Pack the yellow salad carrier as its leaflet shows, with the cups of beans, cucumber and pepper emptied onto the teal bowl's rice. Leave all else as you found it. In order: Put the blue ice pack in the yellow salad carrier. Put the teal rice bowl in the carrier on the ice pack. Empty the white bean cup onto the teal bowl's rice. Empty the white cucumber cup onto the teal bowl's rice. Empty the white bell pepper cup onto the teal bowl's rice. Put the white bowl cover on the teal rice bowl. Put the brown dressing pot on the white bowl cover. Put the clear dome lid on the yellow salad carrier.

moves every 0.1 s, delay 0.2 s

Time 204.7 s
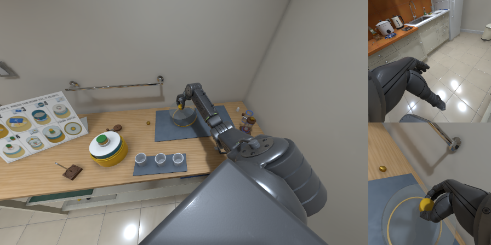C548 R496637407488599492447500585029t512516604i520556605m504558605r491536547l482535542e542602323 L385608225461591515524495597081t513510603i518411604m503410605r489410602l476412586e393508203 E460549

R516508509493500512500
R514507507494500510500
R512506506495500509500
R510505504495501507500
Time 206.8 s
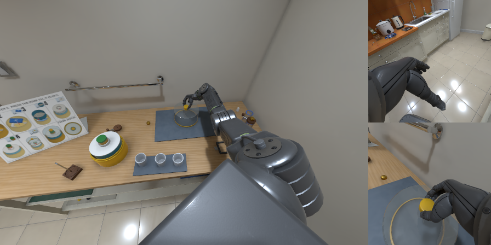C548 R504642412465591478447500585029t512516604i520556605m504558605r491536547l482535542e541592330 L385608225461591515524495597081t513510603i518411604m503410605r489410602l476412586e393508203 E460549

R500496497
R500494496
R497492495
R494490493500499500500
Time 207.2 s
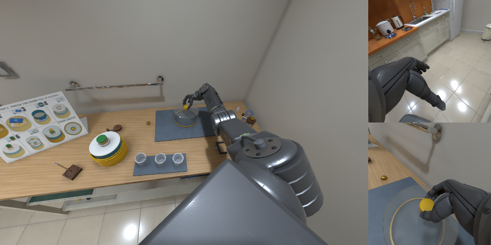C548 R504641412464591478447500585029t512516604i520556605m504558605r491536547l482535542e542593329 L385608225461591515524495597081t513510603i518411604m503410605r489410602l476412586e393508203 E460549

R490488491
R486488488
R482487486
R478486483
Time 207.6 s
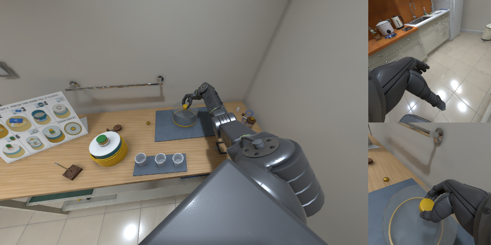C548 R501638409464591478447500585029t512516604i520556605m504558605r491536547l482535542e542596327 L385608225461591515524495597081t513510603i518411604m503410605r489410602l476412586e393508203 E460549

R475486481500499500500
R473487481
R474489482
R476490484500499500500
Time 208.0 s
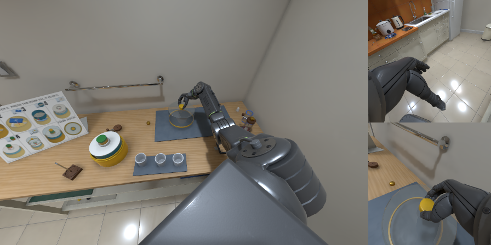C548 R494634404465591478446500584029t512516604i520556605m504558605r491536547l482535542e542601323 L385608225461591515524495597081t513510603i518411604m503410605r489410602l476412586e393508203 E460549

R480491486
R484492488e498503498
R489494491e501500500
R493496494e504498502
